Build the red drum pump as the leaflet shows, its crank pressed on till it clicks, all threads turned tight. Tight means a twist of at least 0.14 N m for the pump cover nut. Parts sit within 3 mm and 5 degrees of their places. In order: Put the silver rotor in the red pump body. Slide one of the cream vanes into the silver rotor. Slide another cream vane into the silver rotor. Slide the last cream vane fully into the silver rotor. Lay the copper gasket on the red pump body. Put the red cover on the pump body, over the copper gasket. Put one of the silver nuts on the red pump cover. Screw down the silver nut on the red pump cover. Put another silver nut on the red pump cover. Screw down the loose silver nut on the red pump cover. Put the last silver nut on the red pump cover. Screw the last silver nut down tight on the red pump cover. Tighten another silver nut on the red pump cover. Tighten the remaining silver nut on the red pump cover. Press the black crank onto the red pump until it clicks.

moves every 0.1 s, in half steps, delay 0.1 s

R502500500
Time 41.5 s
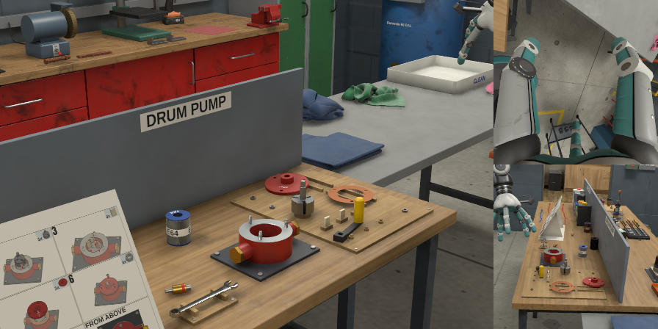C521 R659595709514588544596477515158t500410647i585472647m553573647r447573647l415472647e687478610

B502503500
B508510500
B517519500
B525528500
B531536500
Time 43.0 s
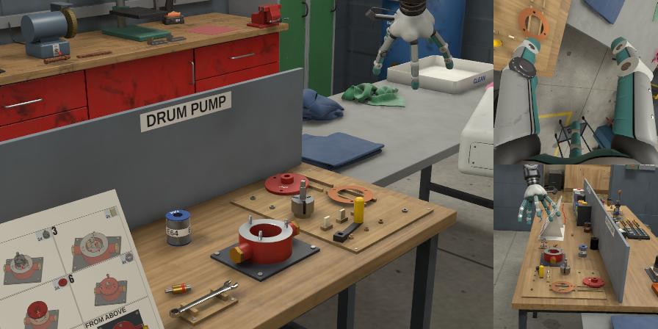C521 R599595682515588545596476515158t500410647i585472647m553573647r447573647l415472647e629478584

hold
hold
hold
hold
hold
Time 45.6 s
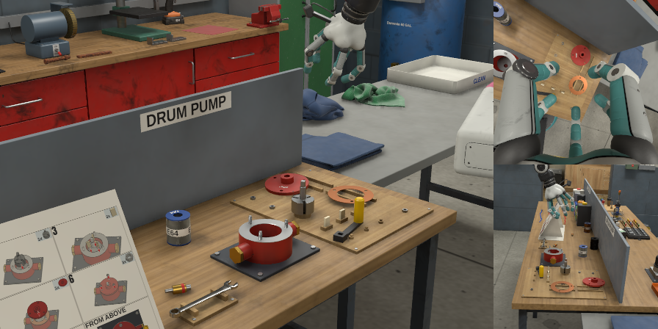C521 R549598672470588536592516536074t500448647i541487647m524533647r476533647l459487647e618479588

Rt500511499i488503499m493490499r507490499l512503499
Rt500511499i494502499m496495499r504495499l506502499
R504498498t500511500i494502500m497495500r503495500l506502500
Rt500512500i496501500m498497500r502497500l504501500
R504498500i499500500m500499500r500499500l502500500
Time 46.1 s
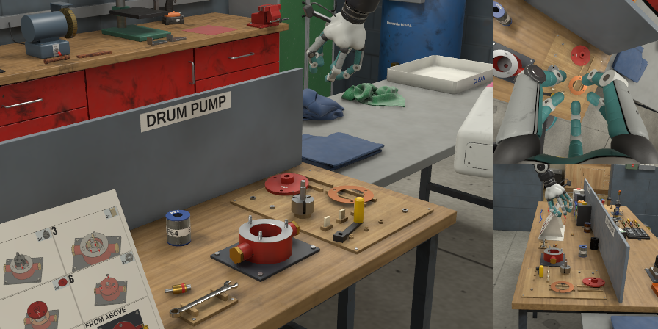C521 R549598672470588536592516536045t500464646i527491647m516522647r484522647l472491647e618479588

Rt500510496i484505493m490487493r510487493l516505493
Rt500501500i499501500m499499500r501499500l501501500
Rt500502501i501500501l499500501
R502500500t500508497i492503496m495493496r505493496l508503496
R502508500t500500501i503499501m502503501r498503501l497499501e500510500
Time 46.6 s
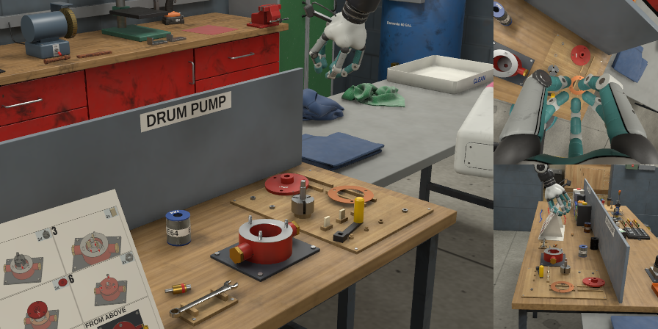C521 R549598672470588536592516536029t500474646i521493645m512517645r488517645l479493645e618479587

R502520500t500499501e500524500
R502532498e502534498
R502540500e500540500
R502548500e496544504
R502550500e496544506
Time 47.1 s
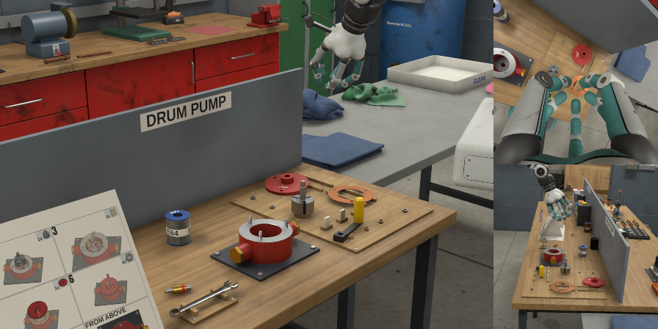C521 R549605672470588536592516536032t500475647i523493646m514519646r486519646l477493646e618486588

R502544500e498542502
R502538500e500540500
R504538498e500540500
R504536498e502540498
R502536500e500540500
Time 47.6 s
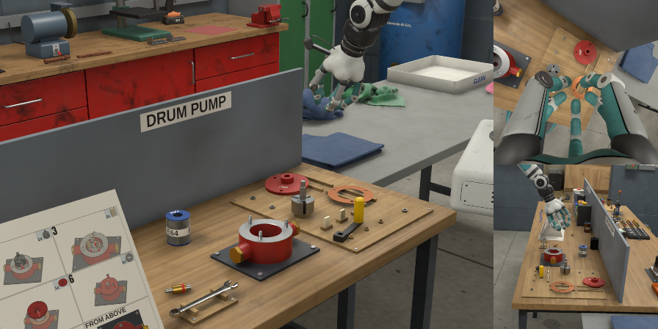C521 R549618672470588536592516536033t500475647i523493646m514520646r486520646l477493646e617498588

R502536500e500540500
R502538500e500540500
R502538500e500540500
R502538500e500540500
R502538500e500540500
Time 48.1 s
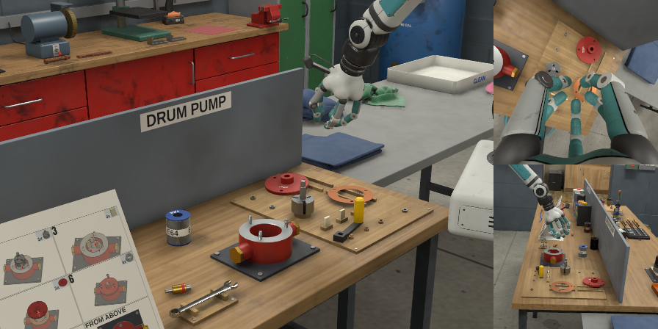C521 R549629672470588536592516536033t500475647i523493646m514520646r486520646l477493646e618509588

R502538500e500540500
R502538500e500540500
R502538500e500540500
R502536500e502540498
R502528500e504540494
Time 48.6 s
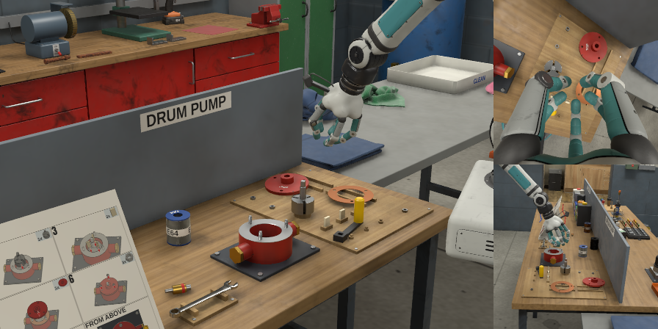C521 R549640672470588536592516536033t500475647i523493646m514520646r486520646l477493646e618520588

R502518498e506528494
Re502512498
hold
hold
hold
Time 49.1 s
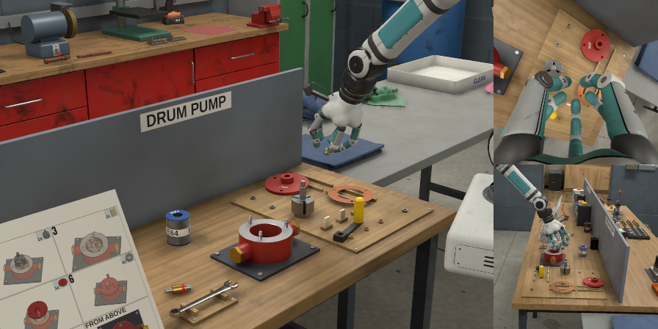C521 R549644672470588536592516536033t500475647i523493646m514520646r486520646l477493646e618526587

hold
R478504496494466476500
R452510493485430452500
R442526493481418448500
R448540493479422456500
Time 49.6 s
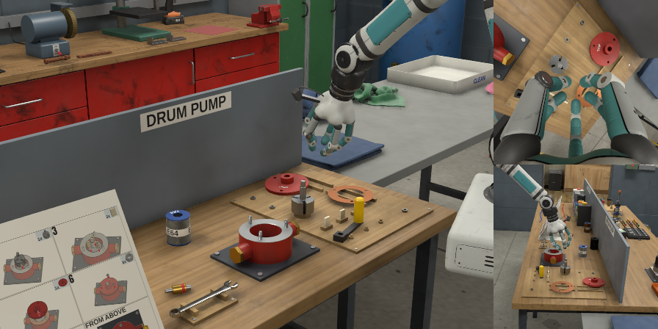C521 R544646671479595525581503558033t500475647i523493646m514520646r486520646l477493646e613528593

R458548495479434468500
R470548495482450478500
R484538496486468488500
R492526496492484496500
R498512498498494498500
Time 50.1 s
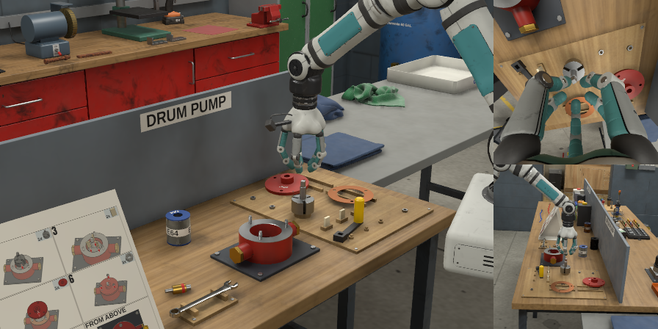C521 R534658669499600501538500593033t500475647i523493646m514520646r486520646l477493646e595540607

hold
hold
hold
R506522500
R508544498500500502500
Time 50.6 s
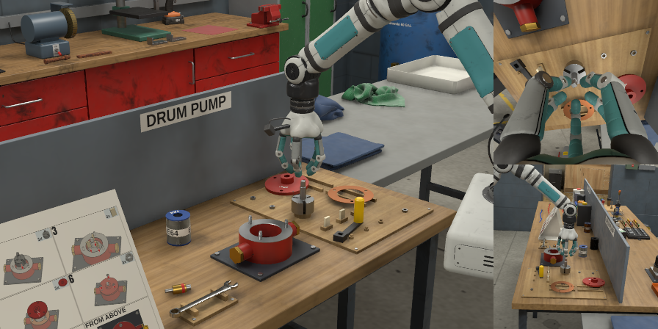C521 R533660668500600500535500594033t500475647i523493646m514520646r486520646l477493646e594542608

R508548498
R506540500
R504532500
R502522500
R502512498
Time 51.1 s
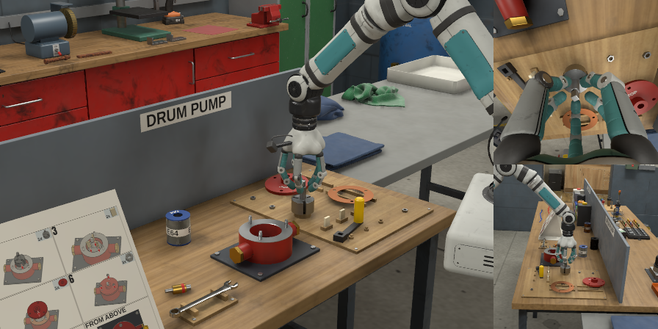C521 R535671668500600500535500594033t500475647i523493646m514520646r486520646l477493646e591545612

R502506498
hold
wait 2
Rt500504500i497501500m498498500r502498500l503501500
Rt500505500i496501500m498496500r502496500l504501500
Rt500505500i496501500m498496500r503496500l504501500
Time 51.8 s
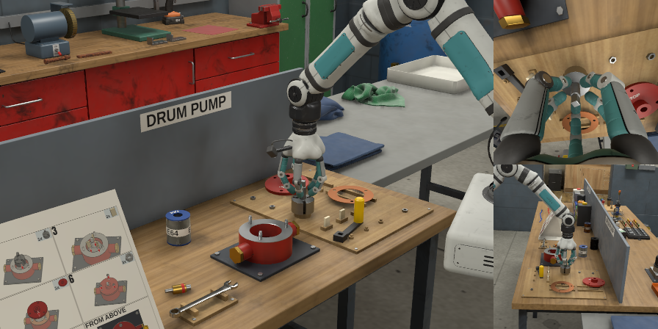C521 R535673668500600500535500594032t500476647i523493646m514520646r486520646l477493646e591546612

Rt500505500i496501500m497496500r503496500l504501500
Rt500505500i496501500m497496500r503496500l504501500
Rt500505500i496501500m497496500r503496500l504501500
Rt500506500i495502500m497496500r503496500l505502500
Rt500506500i495502500m497496500r503496500l505502500
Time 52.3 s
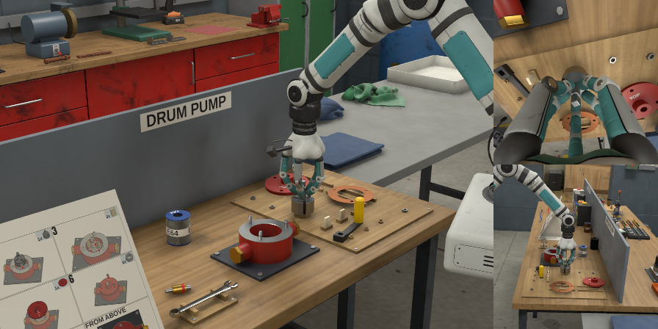C521 R535673668500600500535500594018t500484647i517494647m510514647r490514647l483494647e591546612

Rt500501499i495502500m497496500r503496500l505502500
Ri495502500m500499500r500499500l505502500
Rt500508496i493502496m495493495r505493495l507502496
Rt500518491i480506486m487483486r513482486l520506486
Rt500526484i469510474m480474475r520473475l531510474
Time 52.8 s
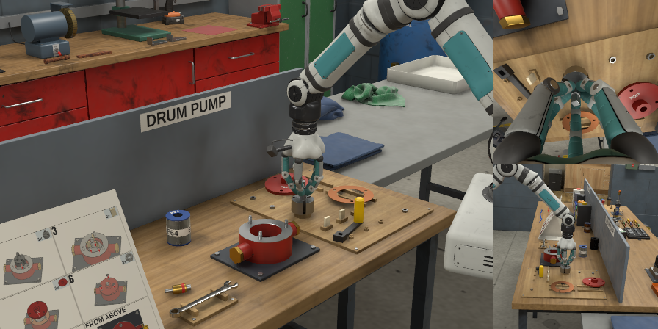C521 R535673668500600500535500594013t500486647i513496648m509511647r492512647l486496648e591546612

Rt500527481i467511471m479472471r521471471l533510471
Ri468510472l532510472
Rm480472472l532509473
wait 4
R502496500
hold
hold
R502486500
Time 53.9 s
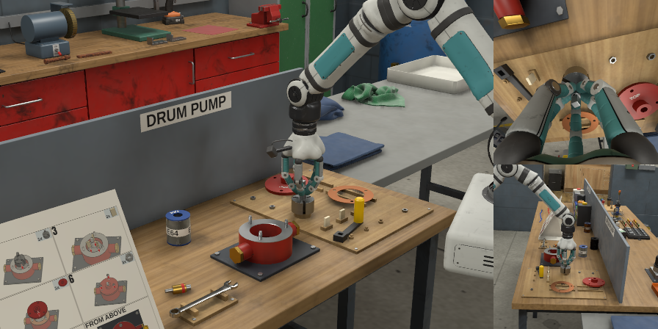C521 R535673668500600500535500594009t500488647i512497646m508511646r493511646l488497646e590546612

R502476500
R500468500
R502466500
R502466500
R502472500
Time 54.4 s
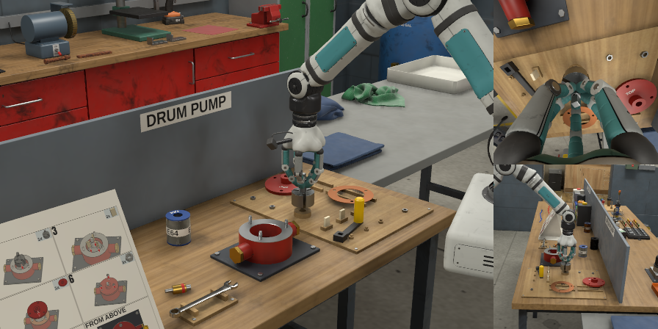C521 R535668668500600500535500594009t500488647i512497646m508511646r493511646l488497646e592544611

hold
hold
R500494498
hold
hold
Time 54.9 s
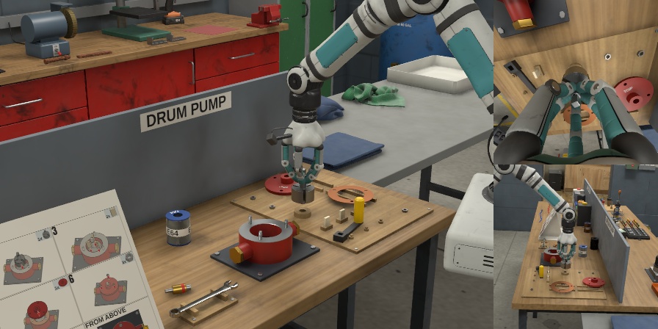C521 R534666668500600500535500594009t500488647i512497646m508511646r493511646l488497646e593543610

hold
R487472466500506500500
R471452431500514500500
R460450409500518500500
R460460405500518500500
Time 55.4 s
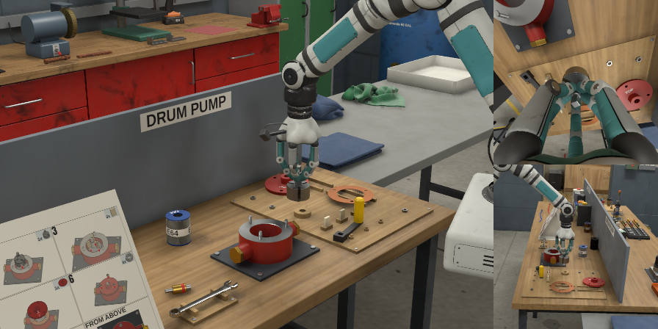C521 R530660659500600500541500591009t500488647i512497646m508511646r493511646l488496646e594540605

R458470405500518500500
R458480405500518500500i474509477m482476475r517476475
R458492403498518500500t500522484r516477476l527509477
R458492405498518502500t500497502i505498504m502503503r497503503l496499503
R464494415498516502500t500501502i502499504m500500503r499500503l499500503
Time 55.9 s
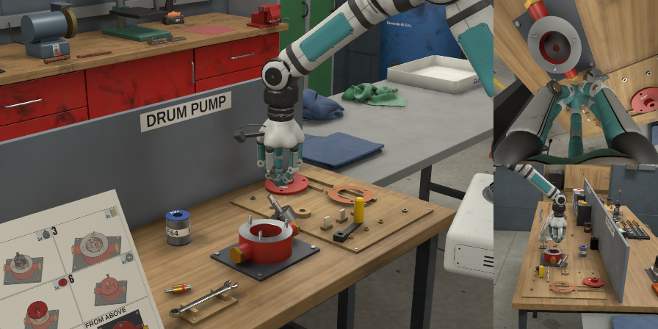C521 R517654632500600500557500582001t500492645i507498643m506507644r496507643l492498644e593535592

R473496430498514500500t500503501i501500503m499499502l501500502
R481498452498510500500t500506499i497501501m497496500r502496500l504501500
R487500470t500507498i495502500m495494501r504494501l507502500
R496500486500502502500i493502502m494493501r504493501l508502501
Rt500508496i490503499m493490497r506491498l510503498
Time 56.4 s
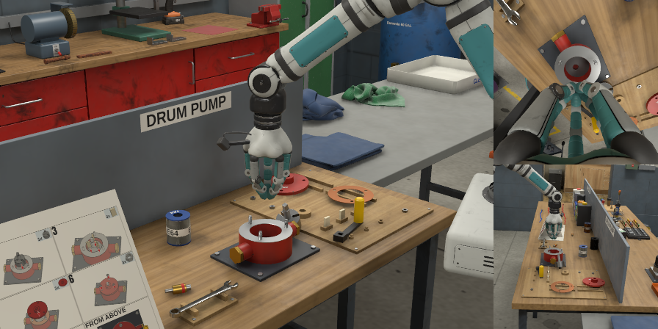C521 R510654617499600500564500577006t500490649i510497648m507510651r494509650l489497649e591535587

Rt500510495i492502494m493491492r506491493l509503493
R504500504502500500500m493490492r506491493
R510510518510500494500t500504497i498501495m496495495r502496495l503501495
R519522536522500490500t500493498i507498497m502504496r496505497l494498497
R521528546528500488500t500485498i514496498m506510496r492511497l487496498
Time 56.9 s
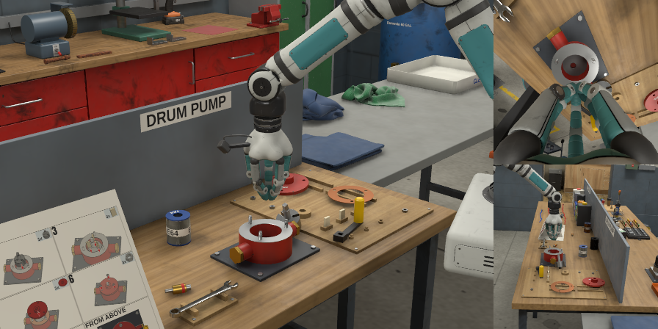C521 R512655620502600506564494576005t500490648i510497648m507509650r494508649l489497648e590536586

R523526548528500486500t500485498i514496499m506511497r492512498l487496499
R523526548528500486500t500490500m506509500r493509500
R523526546528500486500t500496500
R521526540526500488500
R517520536522500490500i500499500
